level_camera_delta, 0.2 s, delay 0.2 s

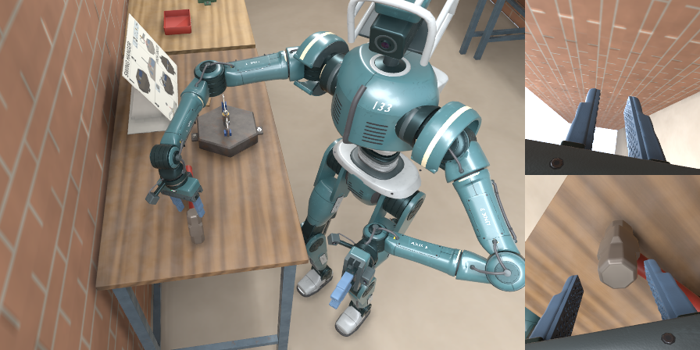R -206 997 760, 19 98 -5, -88 19 43, 62. L 169 950 464, -58 0 -82, 4 100 -3, 26. Base. Camera 1138, 0 75 67, 100 0 0

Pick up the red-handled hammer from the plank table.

R497498508481434522500 L500500500500500500500 B500500500
